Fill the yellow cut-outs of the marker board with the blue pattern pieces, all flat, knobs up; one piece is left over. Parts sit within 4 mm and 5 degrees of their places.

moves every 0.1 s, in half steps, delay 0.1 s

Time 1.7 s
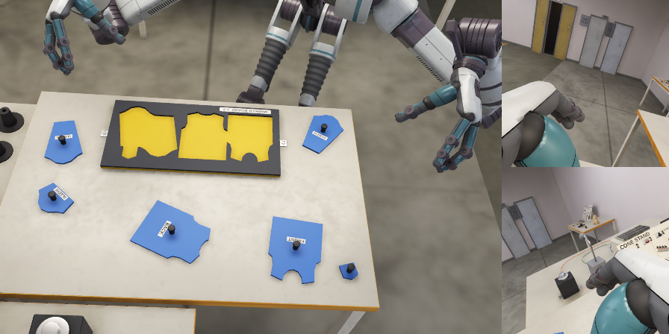C554 R422689465557563447435494424119t521486652i530630654m506630655e399755574 L601690414433567467463509592119t521513652i530370654m506370654e686747498

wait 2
R500502500
Re502498505 L500502500e497500503
Re506496508 Le496500506
Re507494510 Le495500509
Re507496512 Le495500509
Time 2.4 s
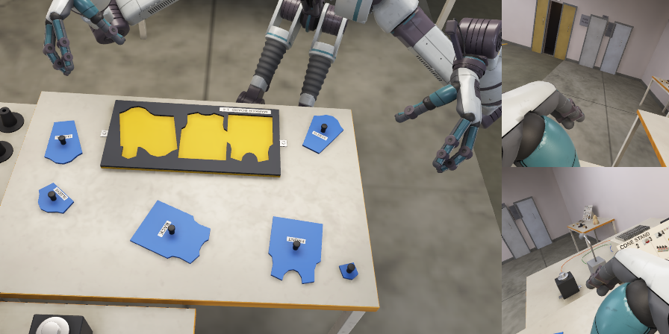C554 R422689465557563446435494424119t521486652i530630654m506630655e400755576 L601690414433567467463509592119t521513652i530370654m506370654e686748499

Re507494512 Le493500510
Re508492514 Le494498511
R500502500e510490518 Le493498514
R500502500e511490519 Le492498517
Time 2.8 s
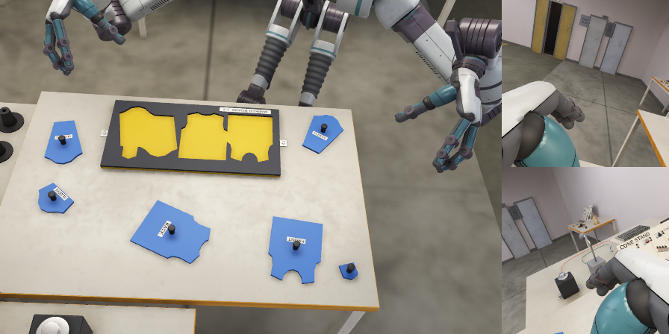C554 R422689465557563446435494424119t521486652i530630654m506630655e401753578 L601690414433567467463509592119t521513652i530370654m506370654e684747502

Re513488519 Le493498518
Re513488520 Le491496519
Re513486520 Le490496522
Re514486522 Le490494522
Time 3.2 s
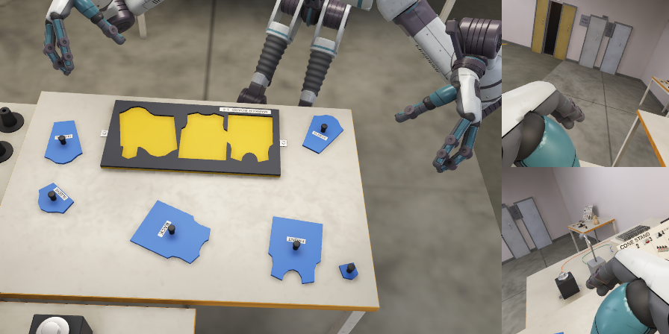C554 R422689465557563446435494424119t521486652i530630654m506630655e404750583 L601690414433567467463509592119t521513652i530370654m506370654e682747506

Re514486522 L500502500e490494522
R500504500e516486521 Le491492524
Re516484521 Le489492525
Re516482521 Le489490525
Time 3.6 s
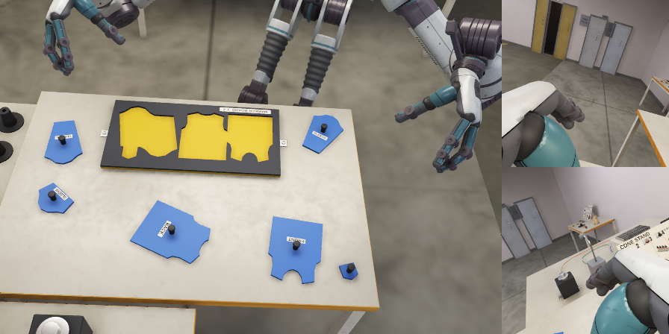C554 R422689465557563447435494424119t521486652i530630654m506630655e407747587 L601691414433567467463509592119t521513652i530370654m506370654e680745511

Re516480521 Le489490525
Re516480521 L500502500e490490526
Re516480521 Le490488526
Re518480521 Le490488526
